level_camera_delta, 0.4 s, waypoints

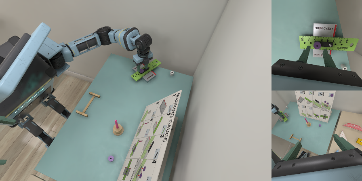R -385 481 139, 63 76 12, 19 0 -98, 110. L 42 786 686, 0 100 0, 86 0 52, 44. Base. Camera 862, 0 84 55, 100 0 0

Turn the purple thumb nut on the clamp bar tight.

R500500500 L496519506500499500493 B500500500
